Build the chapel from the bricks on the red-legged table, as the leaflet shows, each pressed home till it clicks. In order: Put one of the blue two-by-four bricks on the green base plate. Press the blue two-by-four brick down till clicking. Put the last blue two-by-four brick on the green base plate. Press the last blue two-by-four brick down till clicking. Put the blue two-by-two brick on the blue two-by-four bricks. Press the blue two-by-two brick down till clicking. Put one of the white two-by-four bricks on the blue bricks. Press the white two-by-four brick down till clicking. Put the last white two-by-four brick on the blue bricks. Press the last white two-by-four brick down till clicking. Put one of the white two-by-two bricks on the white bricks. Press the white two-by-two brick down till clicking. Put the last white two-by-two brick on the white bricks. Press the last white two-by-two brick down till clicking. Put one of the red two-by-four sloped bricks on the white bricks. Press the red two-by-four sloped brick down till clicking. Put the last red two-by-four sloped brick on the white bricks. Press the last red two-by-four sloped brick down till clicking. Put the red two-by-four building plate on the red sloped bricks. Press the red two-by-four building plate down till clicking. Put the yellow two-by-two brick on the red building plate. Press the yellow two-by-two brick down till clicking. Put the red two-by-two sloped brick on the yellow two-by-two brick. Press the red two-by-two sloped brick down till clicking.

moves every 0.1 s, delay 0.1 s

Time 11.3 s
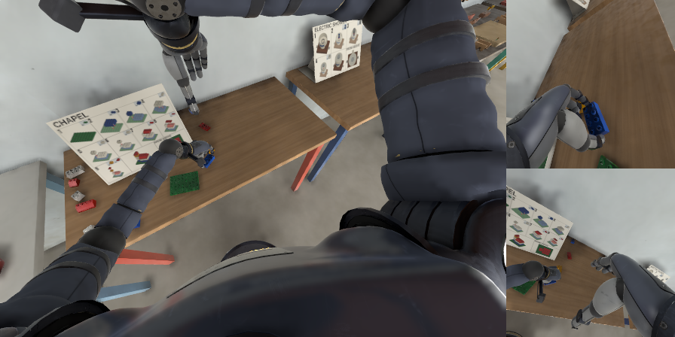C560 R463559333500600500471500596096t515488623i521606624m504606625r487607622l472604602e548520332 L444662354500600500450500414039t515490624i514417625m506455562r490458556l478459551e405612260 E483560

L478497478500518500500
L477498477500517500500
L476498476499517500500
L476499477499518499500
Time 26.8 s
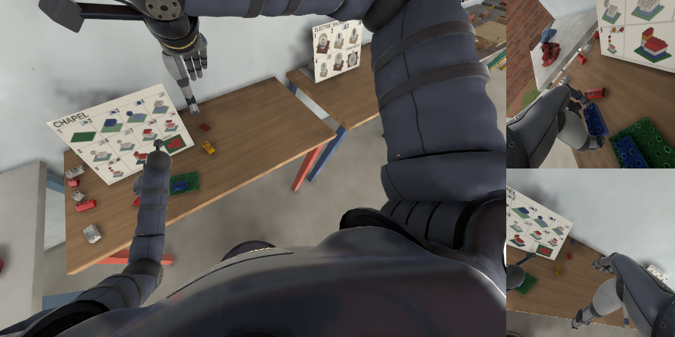C560 R463559333500600500471500596096t515488623i521606624m504606625r487607622l472604602e548520332 L400659320500600500598500521039t515491624i515418625m507455562r490457556l478458551e428626245 E483560

L529504535501499499500e514488533
L522508526e508490525
L514511516500499500500e501492515
L506507507500499500500e498496507
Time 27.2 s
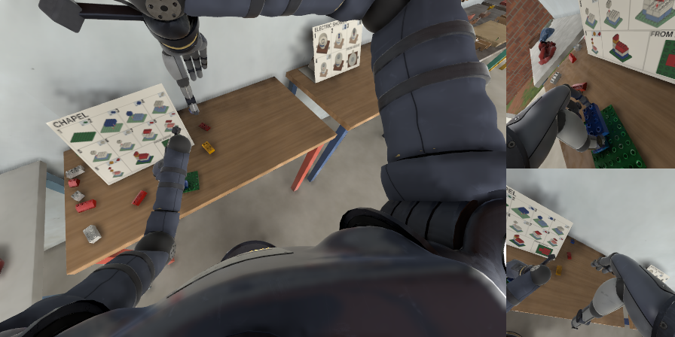C560 R463559333500600500471500596096t515488623i521606624m504606625r487607622l472604602e548520332 L411660334500600500597500523039t515491624i515418625m507455562r490457556l478458551e434621259 E483560

hold
L499500499
hold
hold
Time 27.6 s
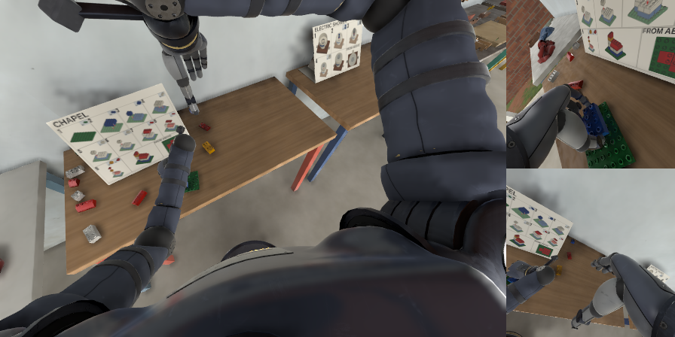C560 R463559333500600500471500596096t515488623i521606624m504606625r487607622l472604602e548520332 L413662336500600500597500524039t515491624i515418625m507455562r490457556l478458551e433620261 E483560

hold
L501506500
L502511499
L502512498
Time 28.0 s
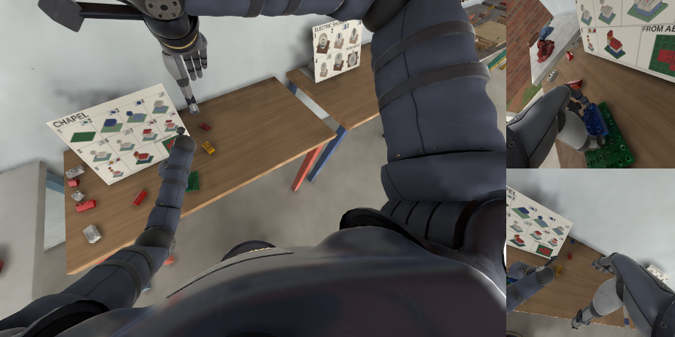C560 R463559333500600500471500596096t515488623i521606624m504606625r487607622l472604602e548520332 L413664336500600500597500524039t515491624i515418625m507455562r490457556l478458551e433620261 E483560

L501510499
L500508499
L500505499
L500503499
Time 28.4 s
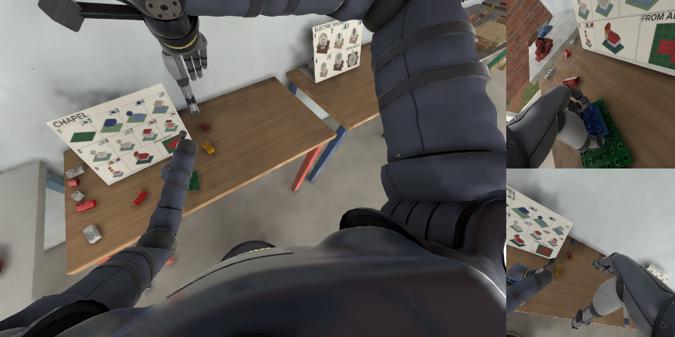C560 R463559333500600500471500596096t515488623i521606624m504606625r487607622l472604602e548520332 L413668335500600500597500524039t515491624i515418625m507455562r490457556l478458551e434621260 E483560

L500503500
hold
hold
hold
L500501500t501486499i502514499
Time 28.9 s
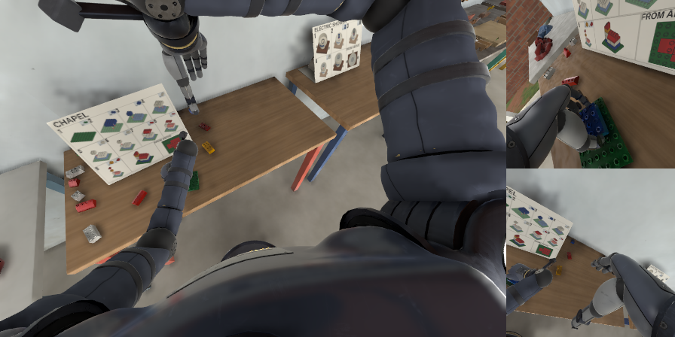C560 R463559333500600500471500596096t515488623i521606624m504606625r487607622l472604602e548520332 L413669335500600500597500524039t515491624i515418625m507455562r490457556l478458551e434621261 E483560

L500500500t500495500i500505500
Lt500501500i500499500
Lt500502500i500498500
Lt500503500i500497500
Lt500504500i500496500
Li500495500m500501505r500500503l501502502
Lt500501500i500497500m500501506r500501504l500501503
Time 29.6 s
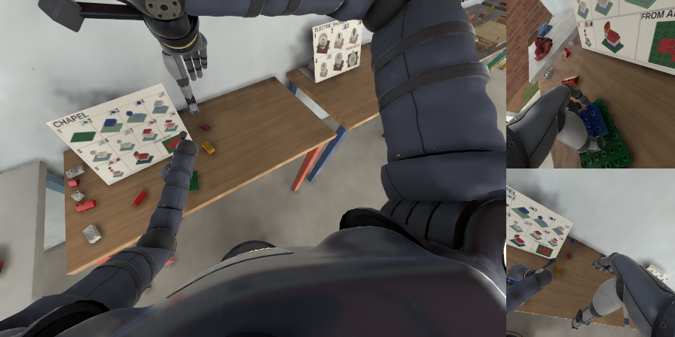C560 R463559333500600500471500596096t515488623i521606624m504606625r487607622l472604602e548520332 L413669335500600500597500524046t515495624i515413625m507455563r490457556l478458551e434621260 E483560

Lm500499507r500502507l501502506
L500498499m500500506r500501504
L500491499m500500505r500499503l500500503
L500485500t500496500i500503500m500501504r500501504l500500503
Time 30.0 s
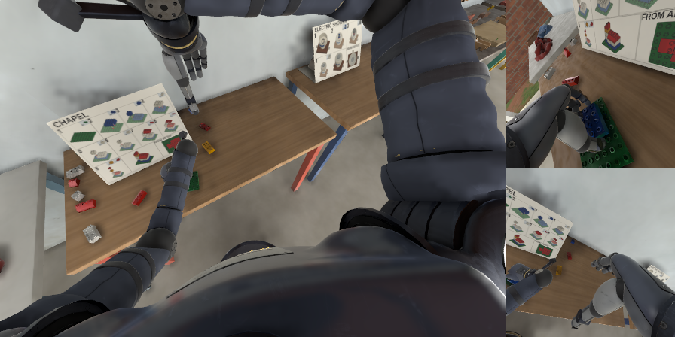C560 R463559333500600500471500596096t515488623i521606624m504606625r487607622l472604602e548520332 L413668335500600500597500524047t515496624i515411626m507456571r490459563l479461557e434621260 E483560

L501487500500500501500t500488500i500511500
L501493500i500511500
Lt500489500i500511500
Lt500491500i500512500
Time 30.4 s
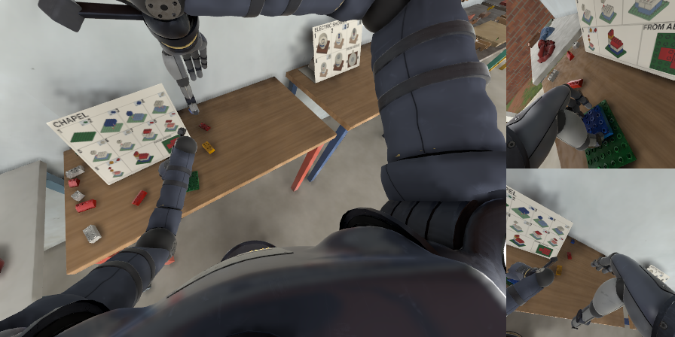C560 R463559333500600500471500596096t515488623i521606624m504606625r487607622l472604602e548520332 L414664335500600500597500524031t515485624i515421626m507456574r490460566l479461560e434621260 E483560

Lt500491500i500513500
Lt500491500i500506500
Lt500491500i500506500
Lt501497499i501507499r500500499
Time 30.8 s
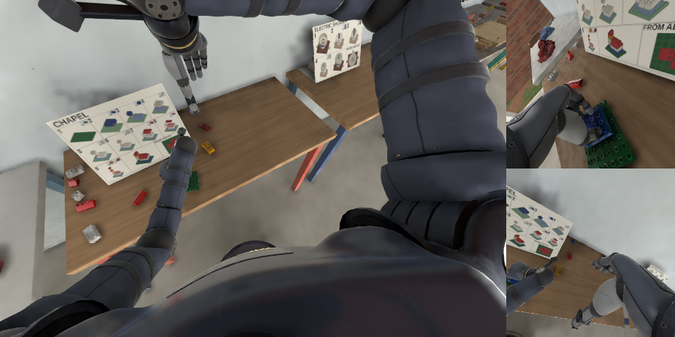C560 R463559333500600500471500596096t515488623i521606624m504606625r487607622l472604602e548520332 L414664335500600500597500524015t515475625i515433626m507456574r490460566l479461560e434621260 E483560

Lt500498500i500503500r500499500
Lt500497499i500504499
Lt500491498i501508498m500500498r500500498l500500498
Lt500499500i500501500m499500500r500501500l500501500
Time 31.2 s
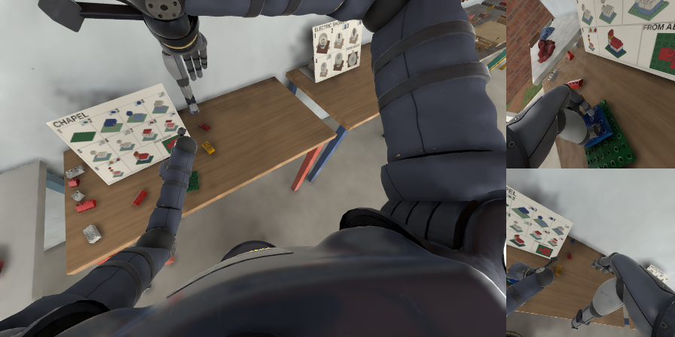C560 R463559333500600500471500596096t515488623i521606624m504606625r487607622l472604602e548520332 L414664335500600500597500524007t515470624i515439625m507456574r490459566l479461560e434621260 E483560

L500504500t500501501i499496501
L500508500i499494501m500500501r500500501
L500510499
L500509499
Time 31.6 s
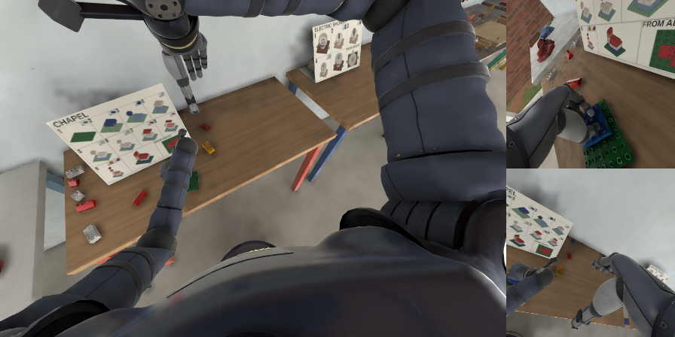C560 R463559333500600500471500596096t515488623i521606624m504606625r487607622l472604602e548520332 L414665335499600500597500524007t515469624i515438625m506456574r490460566l478462560e434621261 E483560

L500513499
L500517499t500501500
L500519498i500498501
L500521498
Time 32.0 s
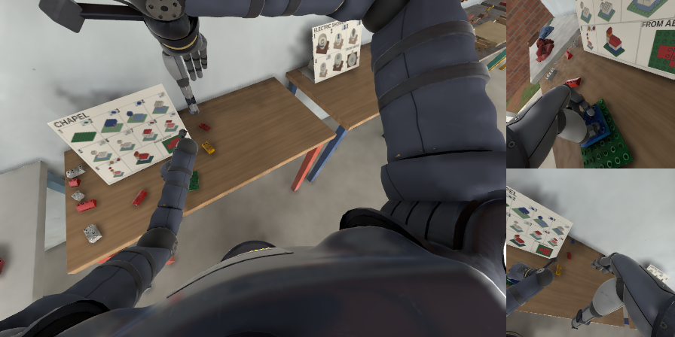C560 R463558333500600500471500596096t515488623i521606624m504606625r487607622l472604602e547520333 L413666337499600502597501524006t514468624i515438625m506456574r490460566l478462560e434621262 E483560

L500521499t501502501
Lt501499500i500501500l501499500
Lt502494499i501506499m500500497r500499498l501499498
Lt501493498i501507498r500500497
Li501508498m500500497r500500497l501500497
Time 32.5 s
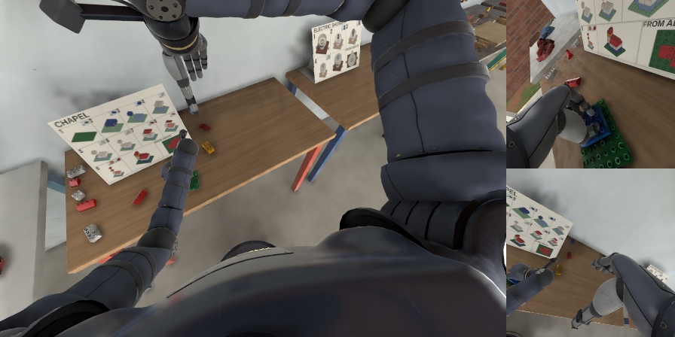C560 R463558333499600500471499596096t515488623i521606624m504606625r487607622l472604602e547520334 L413666337498600502597501525006t514468623i515438625m506456572r490460564l479461558e434621262 E483560

Ri499500500m500493500r500499500 Li501507498m500500497r500500497
Ri497500500m500467494r500480501l501492504 Lt501497500i500504499m500500497r500500497l500500498
Ri495500500m501445473r501448487l503463506
Ri495500500m502449457r502438457l507439486 Lm500500497r500499497l500500498
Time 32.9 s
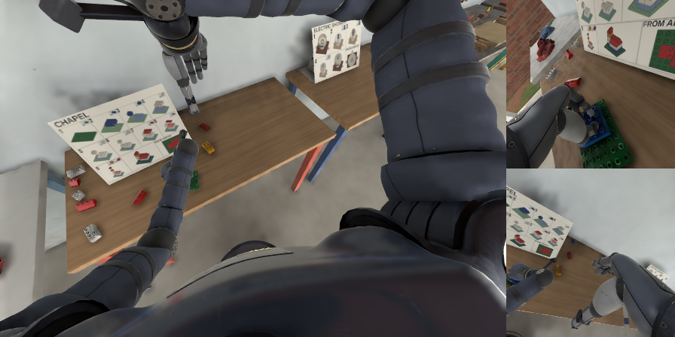C560 R463558333500600500471499596091t515488623i519606624m504583623r487594623l472599605e547520333 L413667337498600502597501525003t514466622i516439624m507456569r490460561l479461556e434621262 E483560

Rm502473461r502459447l506447460
Rm501492478r502486461l505474456
Rm500498492r501499488l500496474 Lm500500499r499499499l500499499
Rm500499495r500500498l500500492
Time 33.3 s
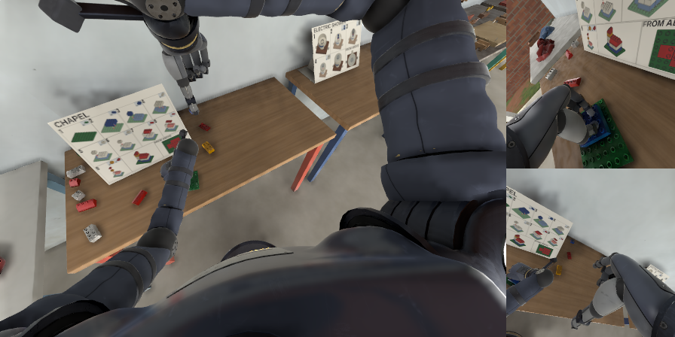C560 R463558333500600500471499596072t515488623i515605624m506544579r490540569l479538567e547520333 L413667337498600502597501525003t514465623i516439624m507456567r490459559l479461554e434621262 E483560

Rr500500498
Rr500500498l501500498 Lr500500501
Rr500500498 Lm500500501l500500501
Rr500500498l500500498 Lm500500502r500500502
Rl500500498 Ll501500501
R496504503498500501500 Ll501500501
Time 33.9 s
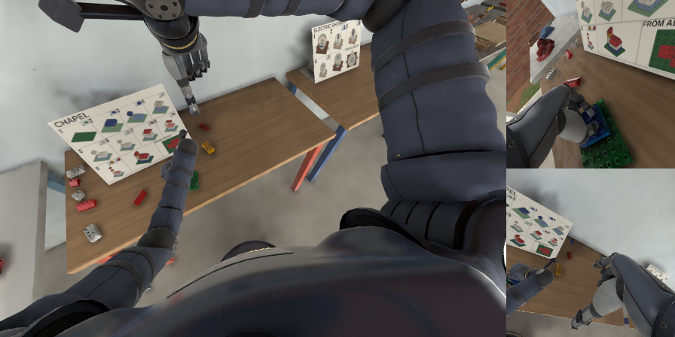C560 R463558333500600500471499596071t515488623i515605624m506543575r490540567l479538562e547520333 L413667337498600502597501525002t514465623i516439624m507456567r490459560l478460554e434621262 E483560

R494507500494501503500
R492511496490501504500e503504502
R491514491485502507500e505506502
R489516486481504509500e507509503
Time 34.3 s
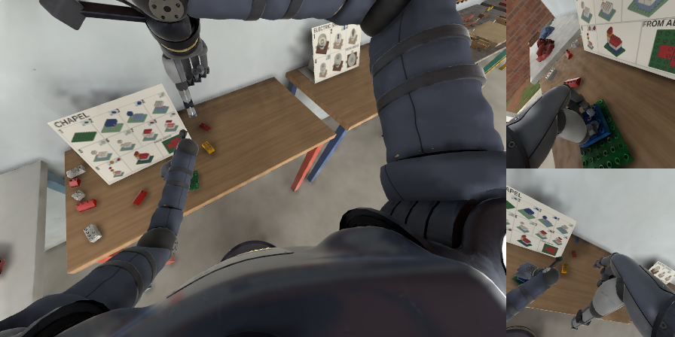C560 R461561331496600493471506596071t515488623i515605624m506543575r490540566l479538560e547521334 L413667337498600502597501525002t514465623i516439624m507456568r490458561l479460555e434621262 E483560

R487517481476505511500e508511503
R485515477471507512500e510514504
R484511474466510514500e511517504
R483505472462513514500e513521505
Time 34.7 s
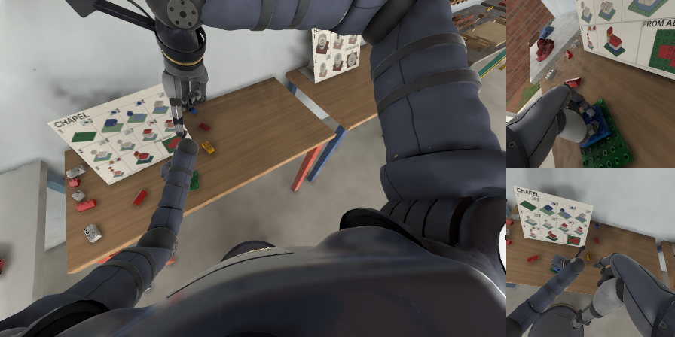C560 R456566319478589460476534591071t515488623i515605624m506543575r490540566l479538560e551526335 L413667337498600502597501525002t514465623i516439624m507456568r490458561l479460555e434621262 E483560

R483498472457516514500e514522504
R482490476452520514500e517524503
R481482483448523512500e517524502
R481475494444526510500e517526501
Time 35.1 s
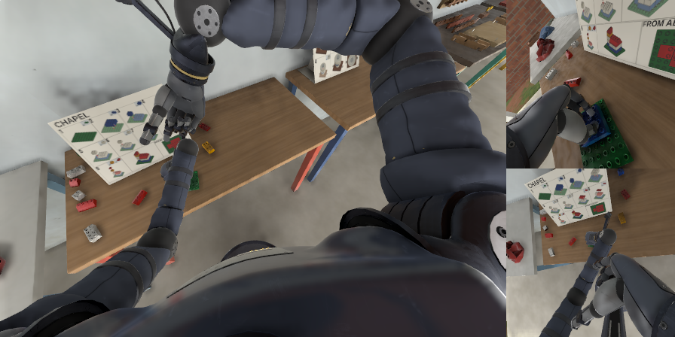C560 R449563304448544426482579559071t515488623i515605624m506543575r490540566l479538560e557535337 L413667337498600502597501525002t514465623i516439624m507456568r490458561l479460555e434621262 E483560

R482471509441528508500e519528500
R485471525438530506500e520528498 Le502501498
R489475541435531504500e521526497
R494484555432531502500e521528495 Le499501498
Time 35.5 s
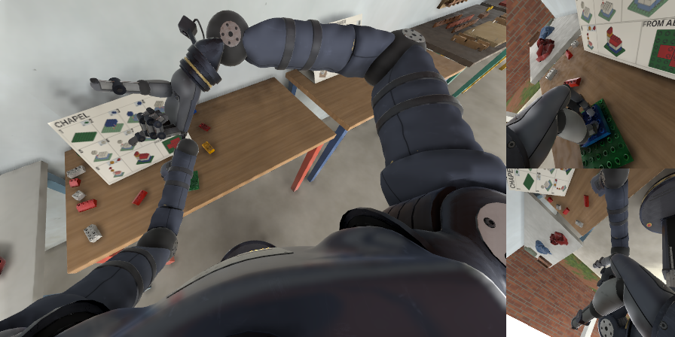C560 R441548306418475448480597485071t515488623i515605624m506543575r490540566l479538560e564546337 L413667337498600502597501525002t514465623i516439624m507456568r490458561l479460555e434621262 E483560

R499498567431532500500e520527494
R506514575431532499500e521526492 Le500499498
R514531577432532499500
R521546574433532498500
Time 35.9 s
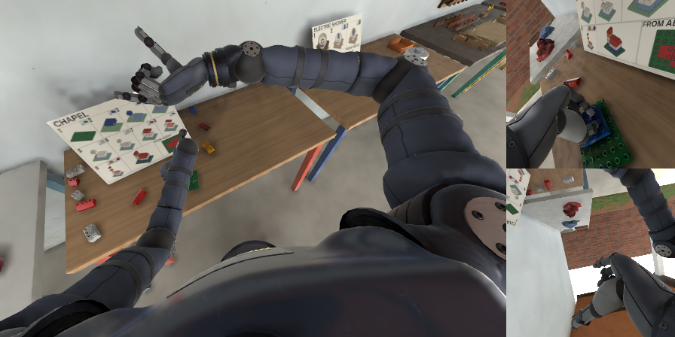C560 R442545334412463530455543422071t515488623i515605624m506543575r490540566l479538560e573556335 L413666337498600502597501525002t514465623i516439624m507456568r490458561l479460555e433621262 E483560

R528561566435531498500
R534570555438531497500
R539576542441531497500
R542578528445531496500
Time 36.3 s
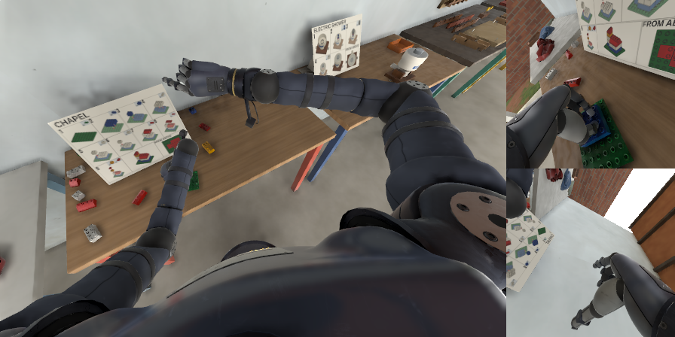C560 R458575365444532577418468453071t515488623i515605624m506543575r490540566l479538560e584567328 L413667337498600502597501525002t514465623i516439624m507456568r490458561l479460555e433621262 E483560

R543577516449530495500
R543572505454529494500
R541564496459527494500
R538555490464524494500
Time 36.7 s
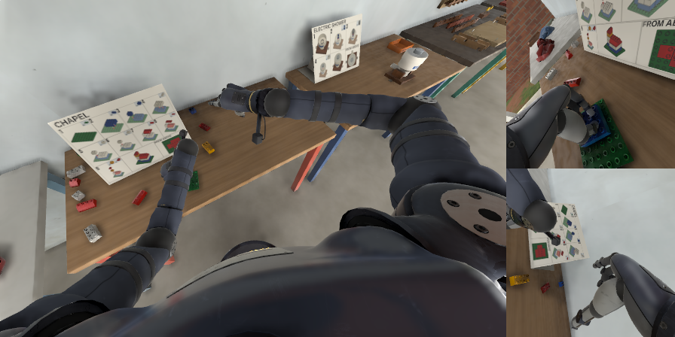C560 R477605369475580555409461514071t515488623i515605624m506543575r490540566l479538560e589570325 L413667337498600502597501525002t514465623i516439624m507456568r490458561l479460555e433621262 E483560

R534546487470521493500
R528538486475517493500e508507492
R522530487480514494500
R516522490485511496500
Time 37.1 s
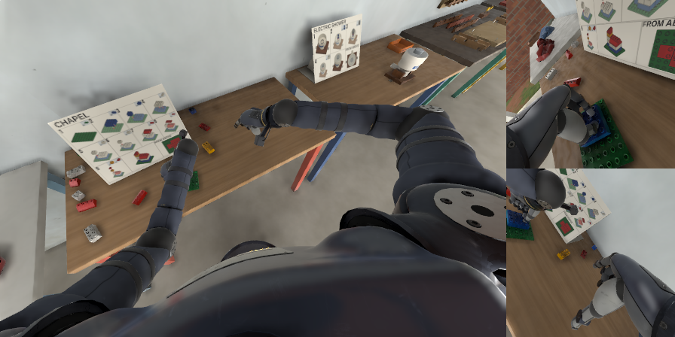C560 R494626361494598517418486555071t515488623i515605624m506543575r490540566l479538560e593574321 L413667337498600502597501525002t514465623i516439624m507456568r490458561l479460555e433621262 E483560

R510514494490507497500
R504508498494504498500
hold
R498503503499500499500
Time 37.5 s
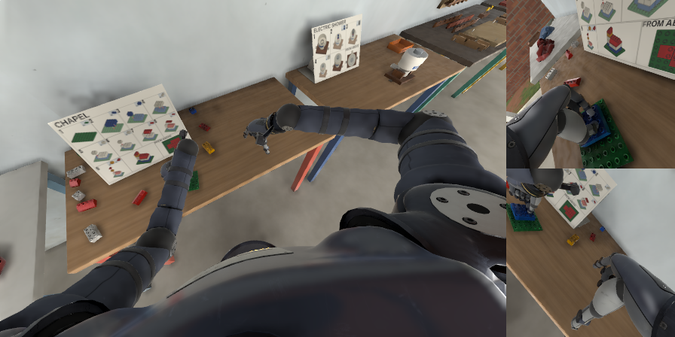C560 R500633356499600501425499566071t515488623i515605624m506543575r490540566l479538560e595575319 L413667337498600502597501525002t514465623i516439624m507456568r490458561l479460555e433621262 E483560

hold
hold
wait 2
R497502505
R496503506
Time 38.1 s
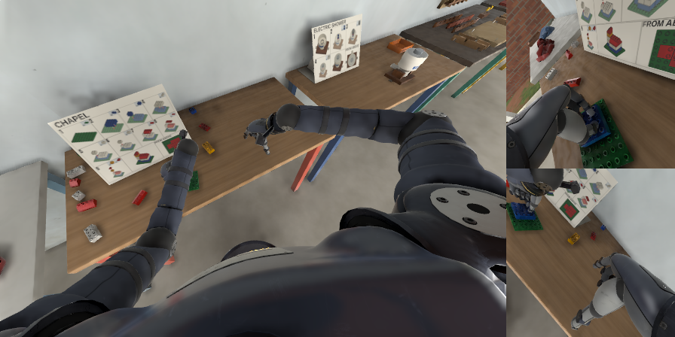C560 R500633356500600500425500566071t515488623i515605624m506543575r490540566l479538560e595575319 L413667337498600502597501525002t514465623i516439624m507456568r490458561l479460555e433621262 E483560

R495503506
R496503505
hold
hold
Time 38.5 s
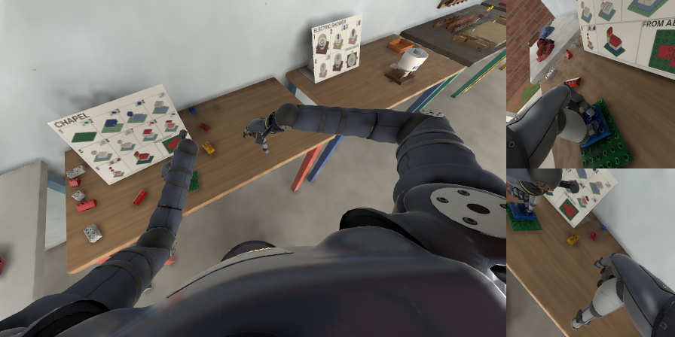C560 R499633356500600500425500566071t515488623i515605624m506543575r490540566l479538560e594575320 L413667337498600502597501525002t514465623i516439624m507456568r490458561l479460555e433621262 E483560

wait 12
R507506506500496499500t500502501i500494502 L499509499
R519510509501491498500t500510502i500484502 L499498499t501500500i500503500m500500502r500501501l500501501
R531511511502487498500t500512501i500484501 L499487500t501503501i500499501m500501503r500500502l500500502
R540511510503483498500t500513501i500489500 L499476499500501500500t500506501i499495501m499500505r500500502l500500502
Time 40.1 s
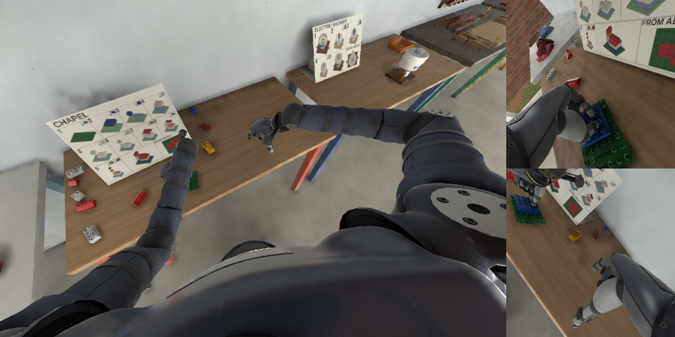C560 R506636357502600501419501559061t515493624i515594626m506543575r490540566l479538560e598573316 L414666335500600500597500524001t515465623i516441624m507456569r490459561l478460556e434621260 E483560

R545512509504482498500i500490500 L494476493500506499500t500507501i499494501m499501504r500500502l500500502
R546512510505482498500i500490500 L488483487500512498500t500507501i500494501m500500502r500500502l500500502
R546513511505482498500t500503498i500496500 L484486485500516499500t500513501i500488501m500500502r500500502
R546514512505482498500t500507499i500496500 L484486485500517499500t500519500i500481500r500500502
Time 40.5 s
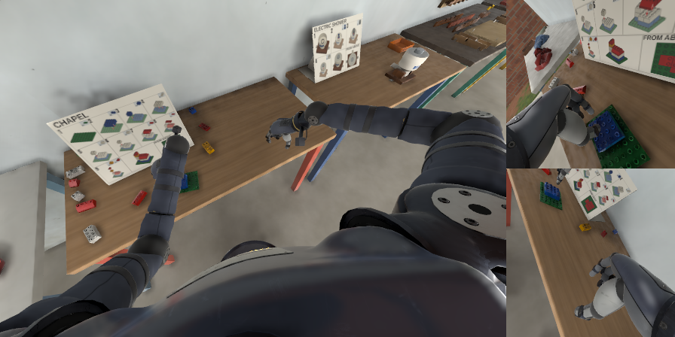C560 R525641363503600508407500536043t515504625i515580626m506543575r490540566l479538560e607568310 L410656332501600500599499512012t515473624i515434625m506457573r490459564l478460558e429622257 E483560

R548516512505482499500t500510500i500498500 L485486485500518499500l501501501
R549518511505481499500t500503500i500494499m500500499l500501499 L486485485500518500500t500509500r500501501
R548519511505481499500t501515499i502482497m500500497r500501498l500501498 L486484485500517500500r500501501
R544518510504482500500t500503500i500501500m500501500r500501500l500500499 L486483484500517500500e473498476
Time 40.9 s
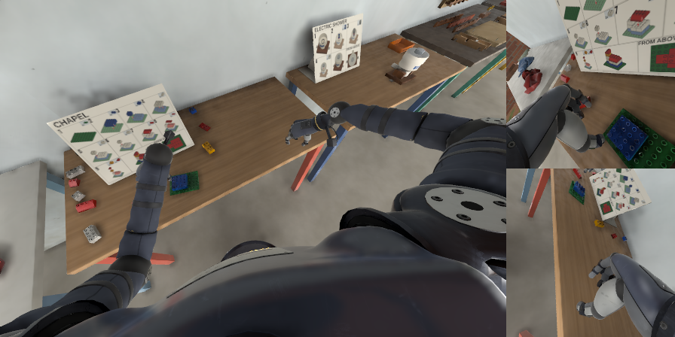C560 R549649369501598517400500506029t515514625i516572625m506543573r490540565l479539559e613568303 L403649325502600500598498482039t515491624i515416625m506457575r490460566l479461559e417624243 E483560

R534515508504486500500t500503500i500501501m500500501 L485481483500518500500
R522511506503490500500t500497500i499510501r500500501l500500501 L486479482500518499500
R511506502 L486476481500517499500
Rt500499500 L486474480500517500500
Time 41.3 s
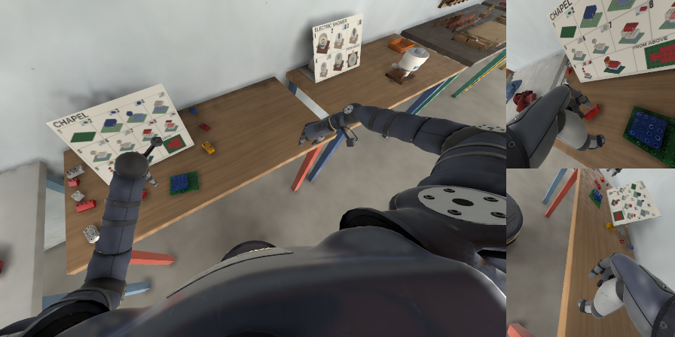C560 R560654371498598521400500491029t515516624i515577625m506543574r490541566l478539560e613571303 L397639317502600500590498456039t515491625i515416625m506457575r490460566l479461559e406622232 E483560

L487473479500518500500
R500500500 L488473479500518500500
L488472479500517500500
L488472479499517499500
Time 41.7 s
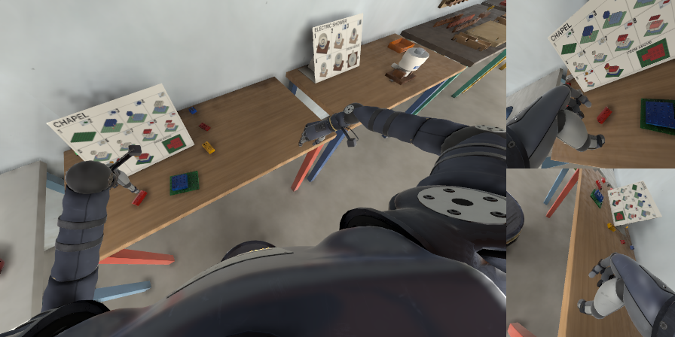C560 R560654371498598521400500491030t515516624i515578625m506543574r490541566l478539560e613571303 L392628309502600499577498436039t515491625i515416625m506457575r490460566l479461559e397618224 E483560

L490471479499517499500
L491470479500517500500e478481477
L491471479500518500500
L491472479500518500500
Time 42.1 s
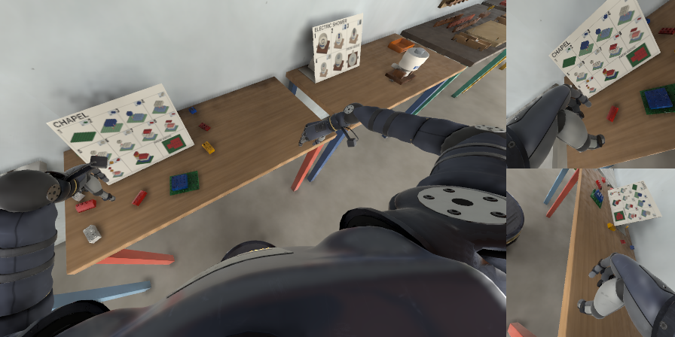C560 R560654371498598521400500491030t515515624i515578625m506543574r490541566l478539560e613571303 L387614298502600498554498416039t515491625i515416625m506457575r490460566l479461559e386608212 E483560

L491472480500517499500
L491474482500516499500
L492481487500513500500
L494488492499509500500
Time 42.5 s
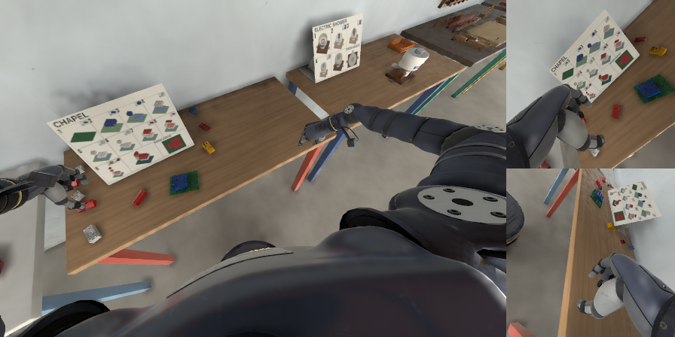C560 R560654371498598521400500491030t515516624i515578625m506543574r490541566l478539560e613571303 L383604291502600499535498406039t515491625i515416625m506457575r490460566l479461559e382603206 E483560

L497494496499505500500
L499498499
hold
hold
hold
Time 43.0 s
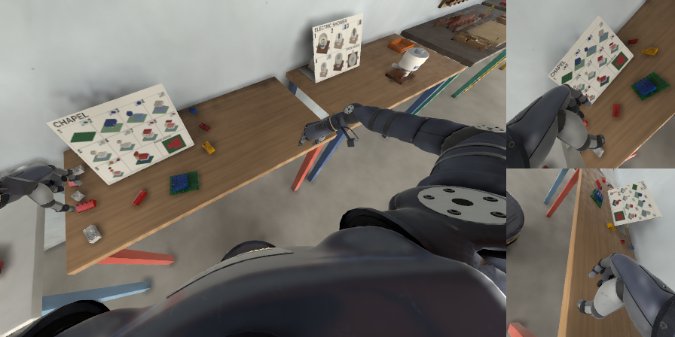C560 R560654371498598521400500491030t515516624i515578625m506543574r490541566l478539560e613571303 L382601289501600498529497404039t515491625i515416625m506457575r490460566l479461559e381601205 E483560

hold
R501500499
R502499498
R502498497
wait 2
